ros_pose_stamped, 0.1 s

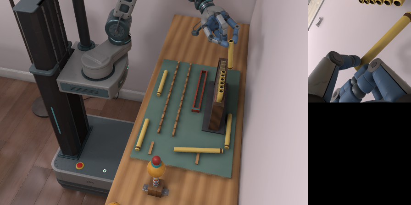R 617 -75 1186, 55 -80 -25, 83 51 20, 12, tips 0 -11 157, -23 0 94, 0 20 157, 17 0 122. Base. Camera 552 -1054 1877, -14 67 -73, 98 21 1
pose: {position: {x: 0.6172, y: -0.0748, z: 1.1856}, orientation: {x: 0.437, y: 0.657, z: -0.228, w: 0.570}}
gripper: {position: 0.0117}
thumb: {thumb_x: 0.0000, thumb_y: -0.0107, thumb_z: 0.1567}
index: {index_x: -0.0227, index_y: 0.0000, index_z: 0.0941}
middle: {middle_x: 0.0000, middle_y: 0.0199, middle_z: 0.1572}
ring: {ring_x: 0.0172, ring_y: 0.0000, ring_z: 0.1223}
base: {forward: 0.0000, left: 0.0000, turn_left: 0.000}

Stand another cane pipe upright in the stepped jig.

pose: {position: {x: 0.6132, y: -0.0599, z: 1.1899}, orientation: {x: 0.378, y: 0.670, z: -0.285, w: 0.571}}
gripper: {position: 0.0000}
thumb: {thumb_x: 0.0000, thumb_y: -0.0064, thumb_z: 0.1546}
index: {index_x: -0.0232, index_y: 0.0000, index_z: 0.0979}
middle: {middle_x: 0.0000, middle_y: 0.0098, middle_z: 0.1525}
ring: {ring_x: 0.0243, ring_y: 0.0000, ring_z: 0.1092}
